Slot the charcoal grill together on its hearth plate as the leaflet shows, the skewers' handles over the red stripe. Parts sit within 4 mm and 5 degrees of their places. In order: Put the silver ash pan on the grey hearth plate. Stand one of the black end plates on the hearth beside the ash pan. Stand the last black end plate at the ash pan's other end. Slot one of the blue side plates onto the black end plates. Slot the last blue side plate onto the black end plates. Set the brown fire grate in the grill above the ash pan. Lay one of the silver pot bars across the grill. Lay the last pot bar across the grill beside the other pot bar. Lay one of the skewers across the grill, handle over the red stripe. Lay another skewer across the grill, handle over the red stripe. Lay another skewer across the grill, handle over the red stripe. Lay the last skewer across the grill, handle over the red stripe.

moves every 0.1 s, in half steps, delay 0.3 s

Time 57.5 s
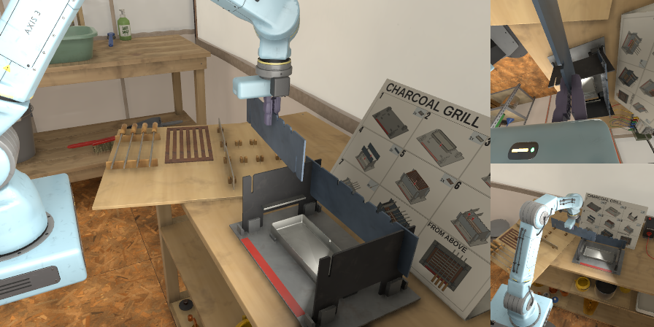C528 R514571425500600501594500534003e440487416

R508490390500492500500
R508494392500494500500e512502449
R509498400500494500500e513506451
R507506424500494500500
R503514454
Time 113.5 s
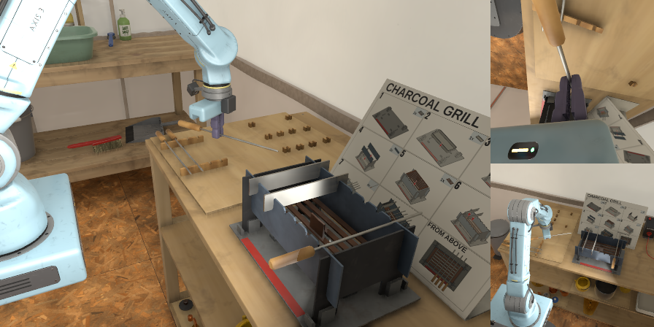C528 R486590459499600501552500585003e433486428

R551482407500470500500
R551488407500470500500e524502444
R553492405500468500500
R551494405500468500500
R551494405500468500500
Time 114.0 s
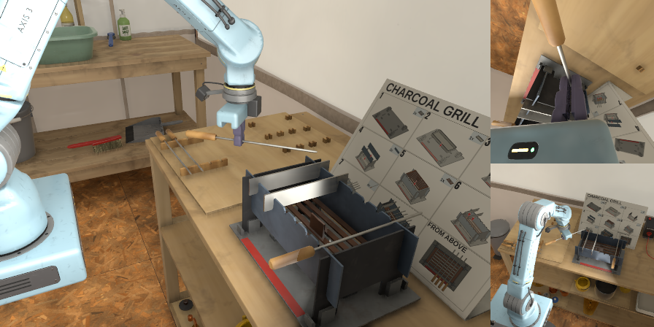C528 R499585434499600501526500597003e437485413

R551496405500470498500
R553498405500470498500
R553498405500468500500
R551500405500468500500
R551500405498468500500
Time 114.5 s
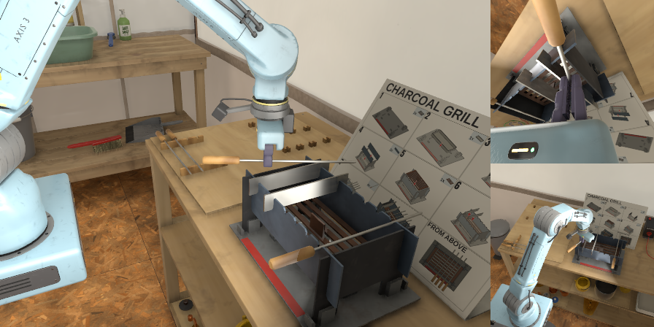C528 R513583408500600501496499600003e445489399

R551500405500468500500
R550502409500470500500
R544508417500474498500
R534514438500480498500
R521518461500488500500
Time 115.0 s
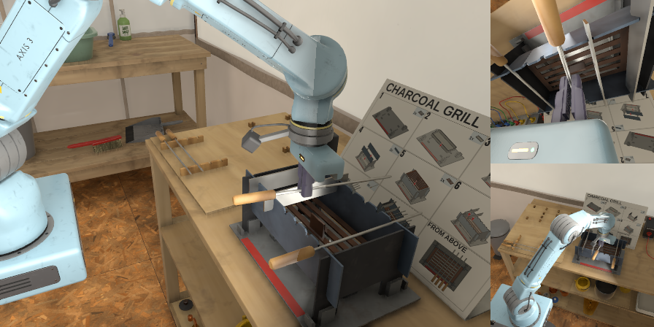C528 R527583382499600501467499594003e454498385

R509516485500494500500
hold
hold
hold
hold
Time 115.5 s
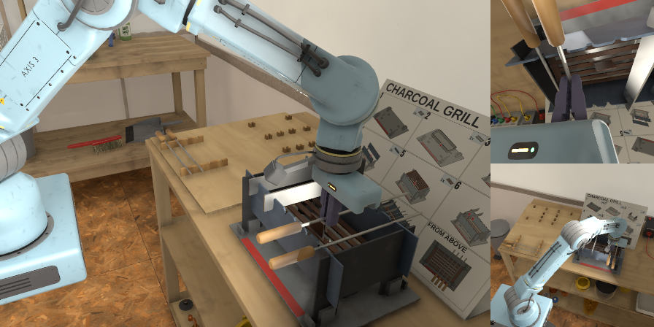C528 R532587373499600501457499590003e458503379

R502506500498500498500
R504514502
R502520502500500498500
R500522500
R500518500
R500512500
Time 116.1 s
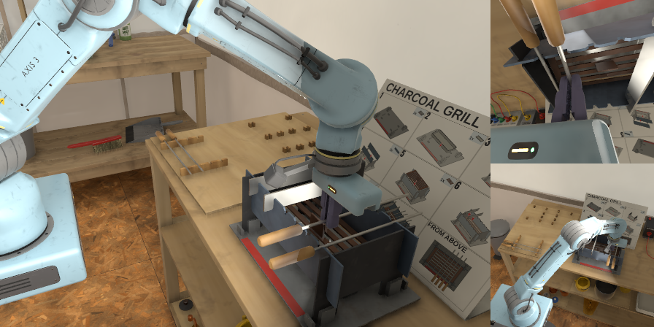C528 R532589373500600500457500590003e459504380

R500506500
hold
hold
R500502500500500500510
R500502500500500500505
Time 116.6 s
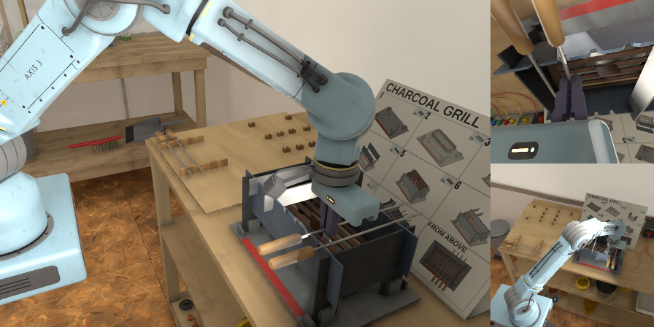C528 R532592373501600501457500590003e459505379

R500502500
hold
R500490502
R498472504
R488458521500506500503
R471456548500516500500
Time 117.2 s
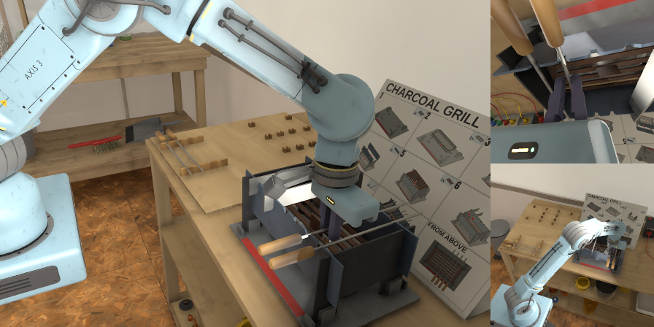C528 R532592373501600501457500590011e459504379

R455466575500524500500
R448484587500530500500
R443498592500532502500
R443502594500532502500
R443502594500532500500
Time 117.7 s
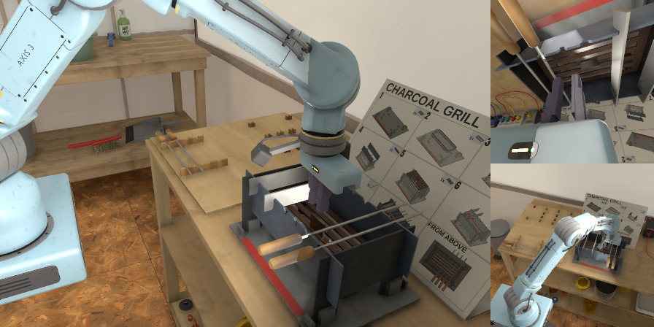C528 R524583388501600500472500596014e451494389

R441500594500532500500
R441502592500532500500
R443508594500532500500e471484542
R443514594502532502500
R444520590502532502500
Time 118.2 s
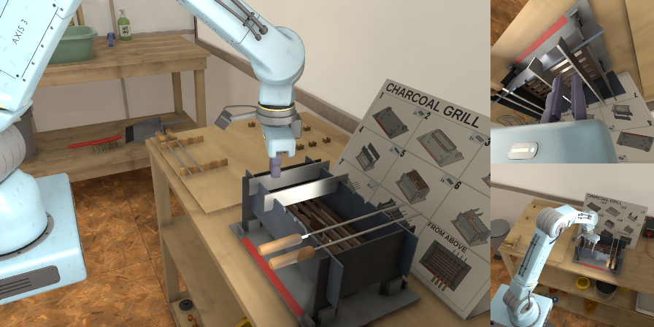C528 R510583411501600500499500600014e441487403

R443524592500532500500
R443526594500532500500
R443526592500532500500
R446526590500530500500
R443528592502532502500
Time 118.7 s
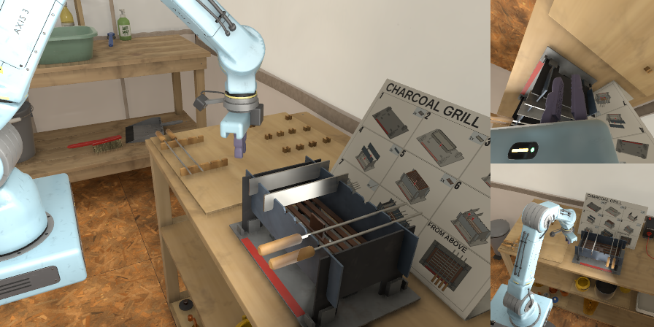C528 R493589439500600500532500595014e435485416

R443528592502532502500
R444526590500532500500
R443526592500532500500
R445528592500530500500
R446526590500530500500
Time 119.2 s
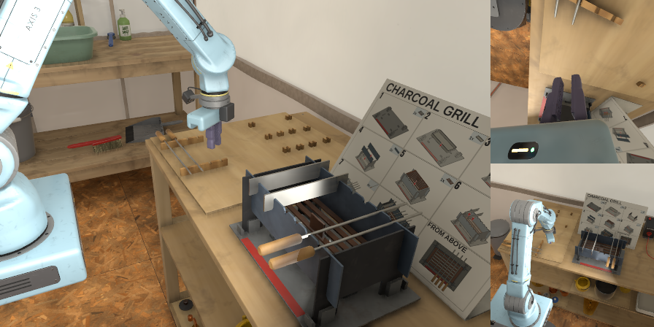C528 R479596461499600500556500583014e431487432

R444526590502530500500
R443528594502532500500
R450528587500530500500
R452530579500526500500
R462528559502520500500e485526543
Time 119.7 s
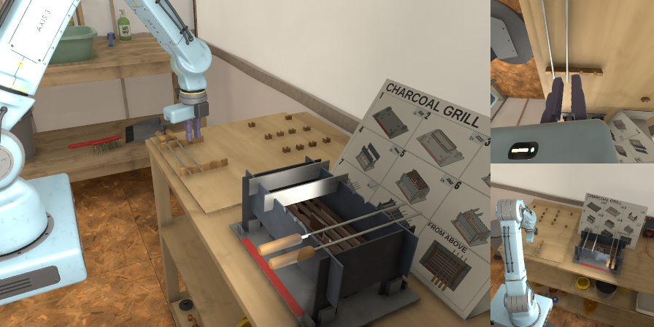C528 R463604489499600500580500560014e424493450

R475526538502514500500e494520530
R489518519e499514516
R496508506500502500500e502506506
hold
hold
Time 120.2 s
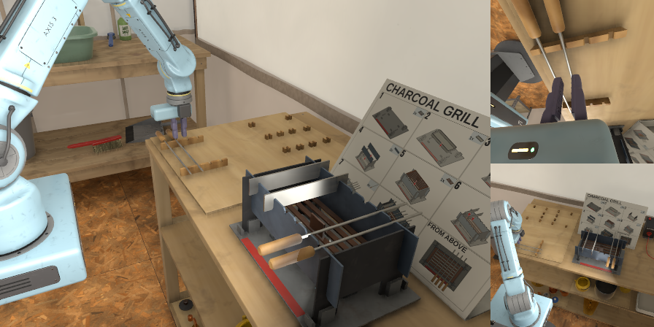C528 R454610503499600500589500546014e420499461

hold
R502512500500498500500
R504524498
R504532496500498500500
R500532494
